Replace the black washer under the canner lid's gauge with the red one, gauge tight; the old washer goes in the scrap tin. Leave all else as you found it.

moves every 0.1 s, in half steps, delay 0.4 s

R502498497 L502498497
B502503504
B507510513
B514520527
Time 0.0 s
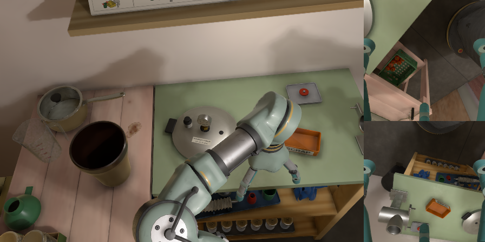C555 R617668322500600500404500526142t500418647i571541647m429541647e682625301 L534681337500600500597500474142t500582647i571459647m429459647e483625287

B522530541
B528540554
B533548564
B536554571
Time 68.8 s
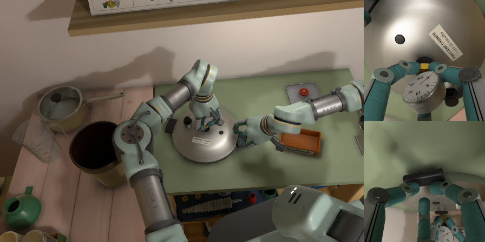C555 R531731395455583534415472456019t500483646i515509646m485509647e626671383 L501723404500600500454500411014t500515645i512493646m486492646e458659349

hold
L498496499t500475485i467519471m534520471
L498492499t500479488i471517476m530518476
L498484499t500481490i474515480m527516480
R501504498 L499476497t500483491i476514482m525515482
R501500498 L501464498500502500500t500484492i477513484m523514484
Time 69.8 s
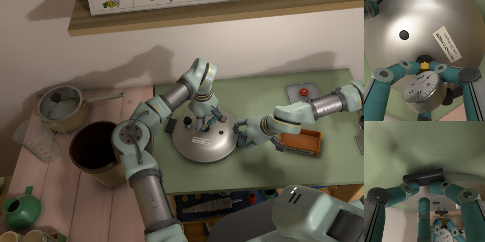C555 R531731395455583534415472455019t500483646i515509646m485509647e626671383 L501722404500600500462500408015t500516646i513493646m486492646e458659348

R471448508486510492500t500495499m496503500 L475460449500522500500m518510489
R452458513478518486500t500507499 L457474417500530500500
R437468515471522482500t500510499e395452524 L443484391500536500500i483511489
R427478518467526477500t500508500e379460524 L433492373500540500500i484511489
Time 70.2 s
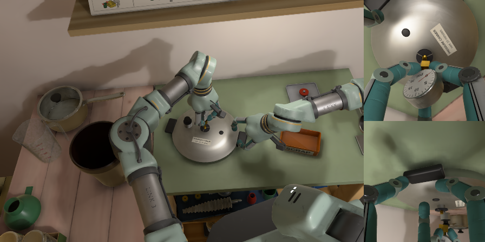C555 R531728395456583533414472456047t500462648i525514646m475514647e626670383 L500714404500600500457500409014t500516646i512492646m486493646e458654348

R424482521466528474500t500504500e371462519 L431496368500542500500
R424484521466530474500 L438496377500538500500
R422486520468530473500 L448498395498534499500
R424486521469532471500 L465498424497524501500
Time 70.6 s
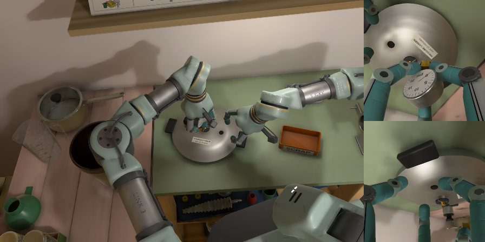C555 R524723397464589527409474467049t500466647i527515646m473516647e617663385 L495711393500600500445500417014t500516646i512493646m486493646e448650343

R424486521471532470500 L477498453
R429488519475530472500 Li484512489m517509490
R440488517479526477500 L497496489
R455490512484518483500
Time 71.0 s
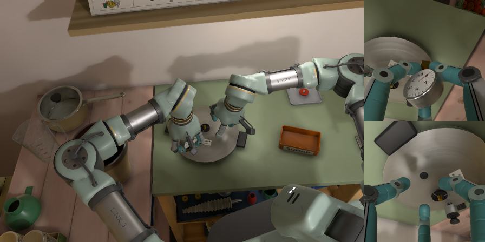C555 R513721401481597515403483485047t500468647i527516646m473516647e597658388 L485710375500600501429501429014t500516646i512493646m486493646e432649331

R472492506490512489500
hold
hold
Li485513489
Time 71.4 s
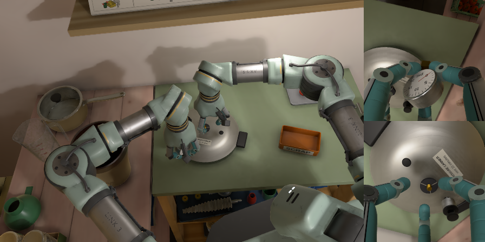C555 R502720404497600502400497503047t500468647i527516646m473516647e572654385 L483711371500600500426500432014t500516646i512493646m486493646e428649327

hold
hold
hold
hold
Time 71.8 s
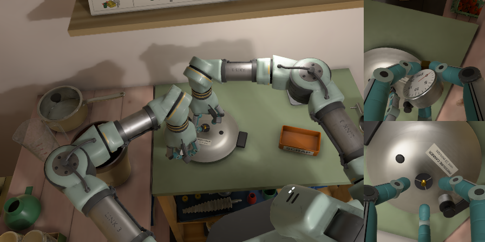C555 R500719404500600500400500505047t500468647i527516646m473516647e568654383 L483710371500600500426500432014t500516646i512493646m486493646e428649327

R506498499 L503498499
L504498500
hold
hold
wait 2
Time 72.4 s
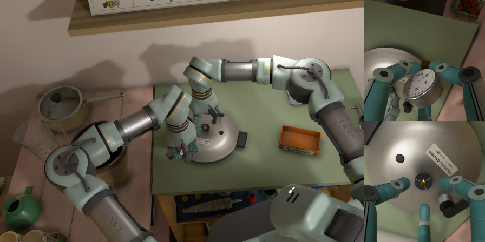C555 R500719404500600500400500505047t500468647i527516646m473516647e568654383 L483710371500600499426500432014t500517646i512493646m487493646e428649327

R503500499
R503504499
R504514498
R504524498 Li486514489m516510490
R504532498
R504534498t500505500i496498500m504498500
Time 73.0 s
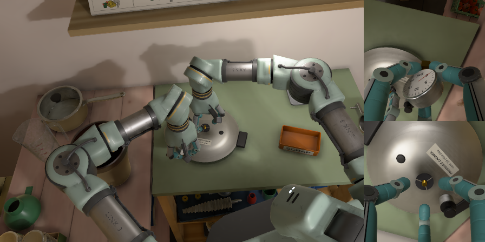C555 R501720404500600500400500505047t500468647i527516646m473516647e568654383 L483711371500600499426500432014t500517646i512493646m487493646e429649328

R501526498m505497500
R501518498t500505500i496498500
R501510498t500505500i496498500m505497500
Rt500505500i496498500m505497500
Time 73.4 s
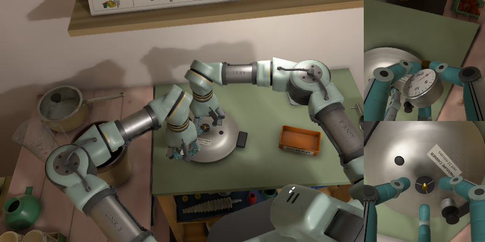C555 R501723404500600500400500505047t500469647i527516646m473516647e568656384 L483711371500600499426500432014t500517646i513494646m487493646e429649328

Rt500505500i496498500m505497500
Rt500505500i496498500m505497500
Rt500505500i496498500m505497500
Rt500502499i498499499m503498498 Lt500485492m515510491
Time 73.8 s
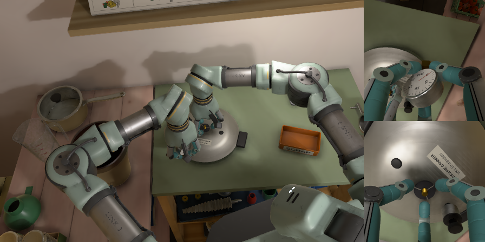C555 R501726404500600500400500505034t500475647i523513647m479513647e568659384 L483711371500600499426500432014t500517646i513494646m487493646e429649328

Rt500505497i494496497m507496496
Rt500505497i493496497m507495496
Rt500506498i493496497m507496497
hold
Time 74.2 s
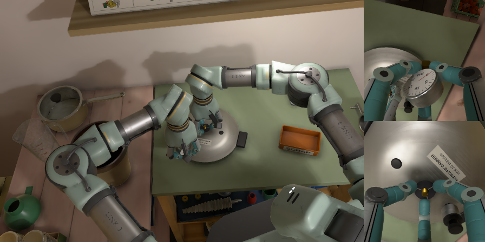C555 R501726404500600500400500505027t500480647i520511647m482511648e568659384 L484711371500600499426500432014t500517646i513494646m487493646e429649328

hold
R504496498
R504494498
R504490498t500503499i495497498m506496498
R504484498t500503499i494497498m507496497
R504474498
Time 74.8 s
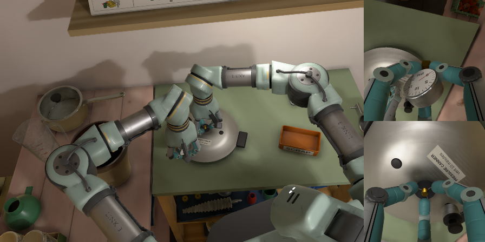C555 R501726404500600500400500505021t500482646i517510645m485509645e568659384 L483711371500600499426500432014t500517646i513494646m487494646e429649328

R502468497
R502458497
R504454498
R511456497 Lt500484492i486513490m514510492
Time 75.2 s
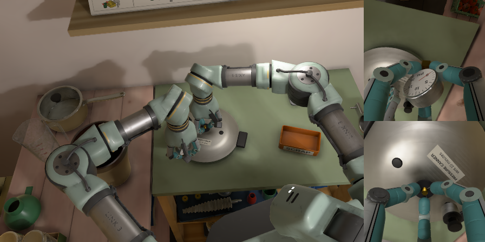C555 R501725404500600500400500505018t500484645i516509645m485508646e568658384 L483711371500600499426500432014t500517646i513494646m487494646e429649328

R525466494500498500500
R553480491500496500500
R584488486500492500500
R618494481500488500500
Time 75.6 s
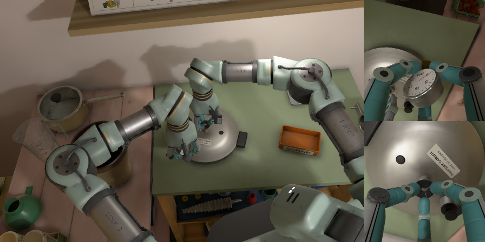C555 R501719404500600500400500505018t500484645i516509646m485508646e568654383 L484711371500600499426500432014t500517646i513494646m487494646e429649328

R639496478500486500500
R652496475500484500500
R658496473498484499500
R661498473498484499500
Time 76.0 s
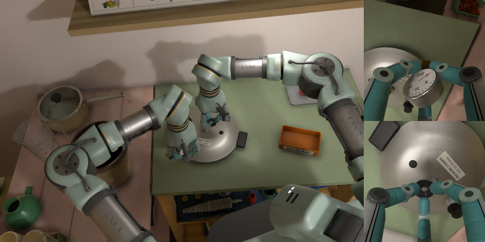C555 R508717403500600500400500503018t500484645i516509646m485508646e574652385 L483711371500600499426500432014t500517646i513494646m487494646e429649328

R661498473498484499500
R661498473498484499500
R658498473500484500500
R658498473500484500500t500501499i497499498m504498498
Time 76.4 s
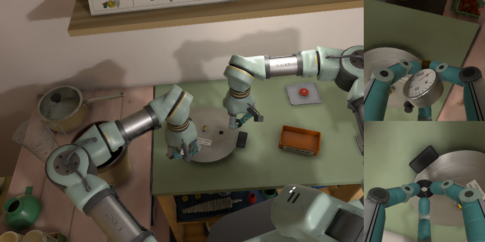C555 R530716400500600501400500495018t500484645i516509646m485508646e597650387 L484711371500600499426500432014t500517646i513494646m487494646e429649328

R653502473498484499500
R640508476498486499500
R620516478499488497500
R585520485
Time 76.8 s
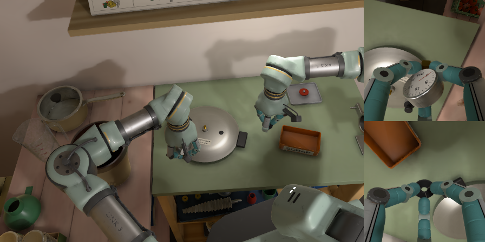C555 R554716397499600500401500487018t500484645i516509646m485508646e620650383 L484711371500600499426500432014t500517646i513494646m487494646e429649328

R554520489
R526512493500498500500
Ri497498499
R502502497
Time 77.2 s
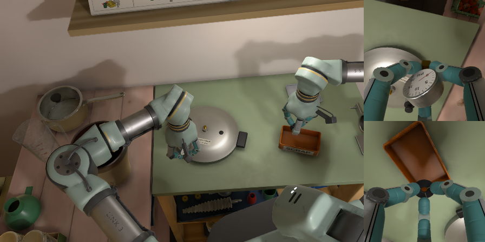C555 R575718393500600500402500479018t500484645i516509645m485508646e641652374 L484711371500600499426499432014t500517646i513494646m487494646e429649328

Rm505498498
Ri496498499
L499496497t500483491i487513490m513510491
hold
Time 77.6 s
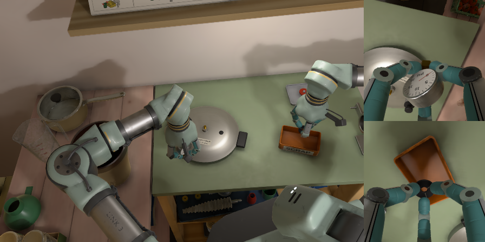C555 R580720393500600500402500478018t500484645i516509645m486508646e647654371 L484711371500600499426499432014t500517646i513494646m487494646e429649328

Ri497499498m503498498
hold
hold
hold
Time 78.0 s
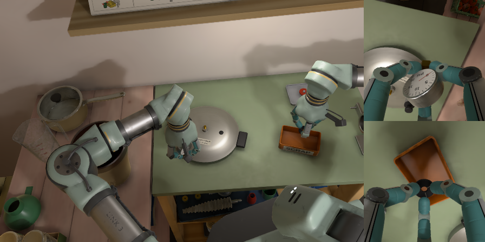C555 R580721393500600500402500478018t500484645i516509646m486508646e647654371 L484711371500600499426499432014t500517646i513494646m487494646e429649328

R498496496
Re493492503
hold
Lm512510492
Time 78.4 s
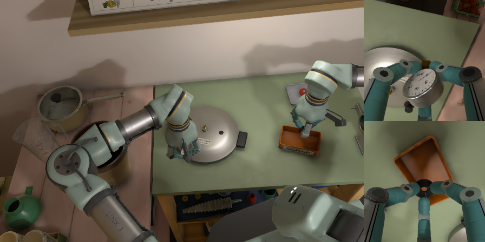C555 R580721393500600500402500478018t500484645i517509645m486508645e647654371 L484710371500600499426499432014t500517646i513494646m487494646e429649328

R498496499
hold
hold
R499500497
R499504497
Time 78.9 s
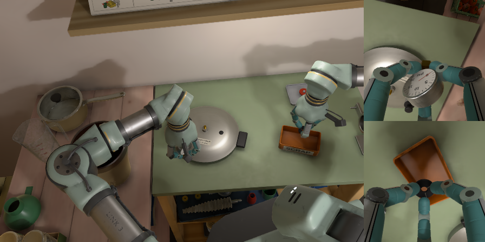C555 R580721392500600500402500478018t500484645i517509645m486508645e646653371 L484710371500600499426499432014t500517646i513494646m487494646e429649328

R499514497
R499526497
R499540497
R499548497
R499550497
R499546497i497499499
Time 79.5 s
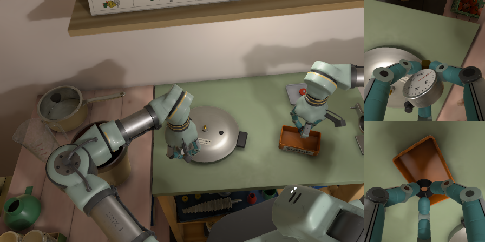C555 R580722392500600500402500478018t500484645i517509645m486508645e646654371 L484710371500600499426499432014t500517646i513494646m487494646e429649328

R499534497t500498500i499500499m500500499
R499522497t500493501i503503501m495503501
R499510497t500490501i507504501m491506501
Ri507504502
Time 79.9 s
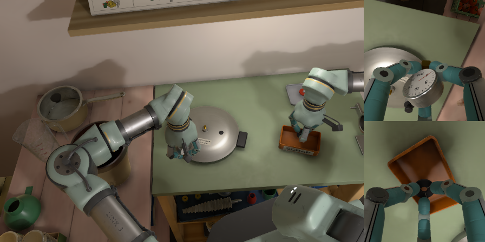C555 R580728392500600500402500478018t500484645i517509645m486508645e646657372 L484710371500600499426499432014t500517646i513494646m487494646e429649328

hold
hold
hold
R499492497i501501500
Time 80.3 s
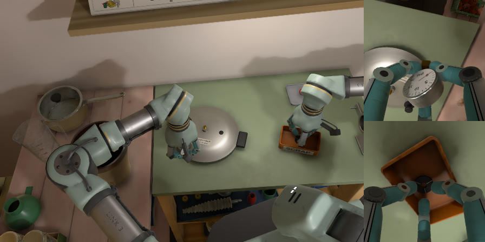C555 R580733392500600500402500478031t500476646i520511646m480511646e646660372 L484710371500600499426499432014t500517646i513494646m487494646e429649328

R499482497
R499464497
R500448500 Li487513491m511510493
R500444504
R503448514t500495500i504502500m496502500
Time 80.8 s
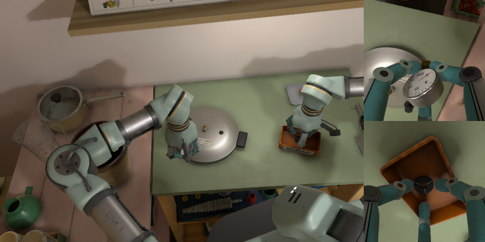C555 R580733392500600500402500478037t500473646i523513647m477514646e646660372 L484710371500600499426499432014t500517646i513494646m487494646e429649328

R512464538500502500500
R520478567500504500500
R529490598500508500500
R536496624501510498500
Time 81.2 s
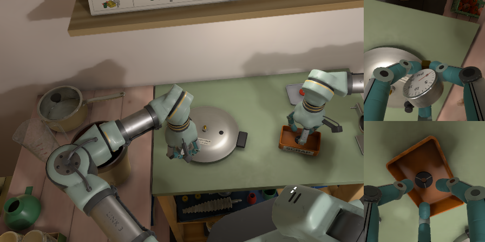C555 R580727393500600500402500478038t500473646i524514647m477514646e646657371 L484710371500600499426499432015t500517646i513494646m487494646e429649328

R541498639501512498500e462494523
R544498645501512498500
R545498648501512498500
R544498645503512499500
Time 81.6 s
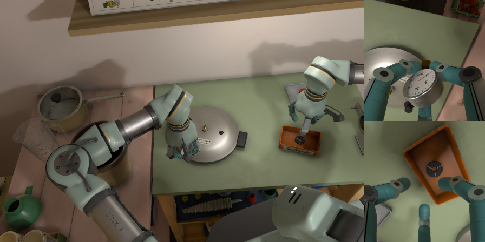C555 R582723401500600500402499480047t500469646i527516647m473515646e646655371 L484710371500600499426499432015t500517646i513494646m486494646e429649328

R538504628503510499500
R532510604502510501500
R522512570
R512510541
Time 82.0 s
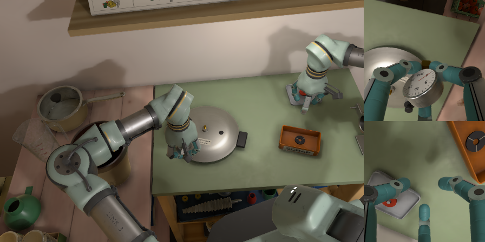C555 R589723425500600499401500486047t500468646i527516647m473516646e637654377 L484710371500600499426499432015t500517646i513494646m486494646e429649328

R507506519
hold
hold
hold
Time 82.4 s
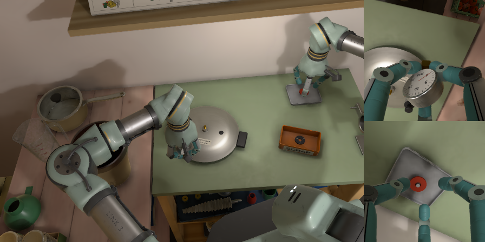C555 R594725441500600499400500491047t500468646i527516647m473516646e629657381 L484711371500600499426499432015t500517646i513494646m486494646e429649328

hold
R498498496
R498502496
R499512494
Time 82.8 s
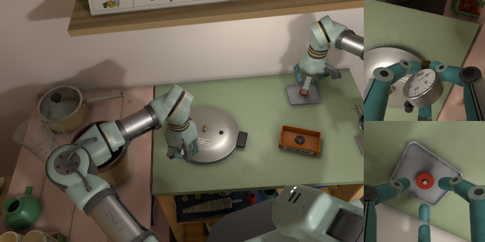C555 R594726443500600500400500491047t500468646i527516647m473516646e629657381 L484710371500600499426499432015t500517646i513494646m486494646e429649328

R499524494
R500532496
R499536497t500503500i496498500m503498500
R499530497t500504500i495498500m504498500
R499522497i495498500 Lt500482490m510510493
Rt500504500i495497500m504498500
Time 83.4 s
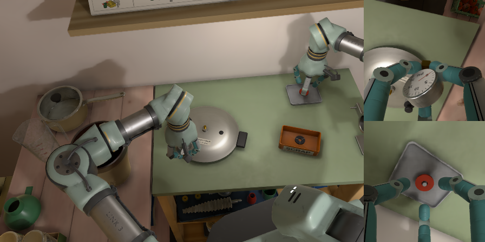C555 R594728442500600500400500491047t500468646i527516647m473516646e629658381 L484710371500600499426499432015t500517646i513494646m486494646e429649328

Rt500504500i496497500m504498500
Rt500504500i496497500m504498500
Rt500504500i495497500m504498500
Rt500504501i495497500m504498501
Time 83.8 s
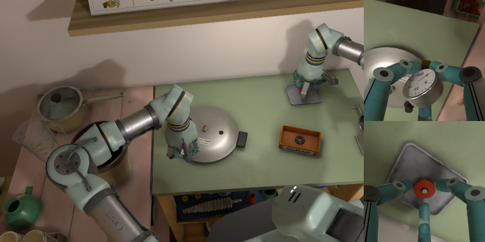C555 R594733442500600500400500491039t500472646i523514647m476514646e629661381 L484710371500600499426499432014t500517646i513494646m486494646e429649328

Rt500504500i500500499m504498500
Rt500501500i498499499m501499500
Rt500503498i493496497m504497497
Rt500504498i492495497m505496497 Li488514491
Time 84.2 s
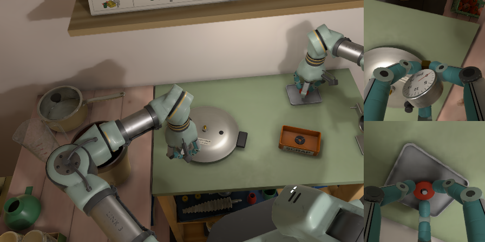C555 R594734442500600500400500491029t500477646i519511647m481511646e629662382 L484710371500600499426499432014t500517646i513494646m486494646e429649328

Ri493496497
Rm505498498
Rt500504499i494497498m505497498
Rt500502499i495498498m504498498
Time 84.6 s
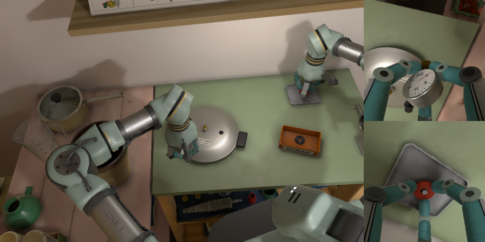C555 R594734442500600500400500492025t500479646i517510646m482510646e629662382 L484710371500600499426499432014t500517646i513494646m486494646e429649328

Rt500502499i495497498m505498498
Rt500502499i493497497m506497497
R501498498
R501494498
R501490498
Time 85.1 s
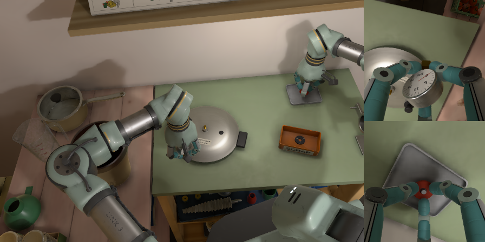C555 R594733442500600500400500491019t500482645i515508646m484508645e629662382 L484710371500600499426499432014t500517646i513494646m486494646e429649328

R499482497
R499472497t500501500i497498499m504499499
R499462494
R500444496
R498428496t500501500
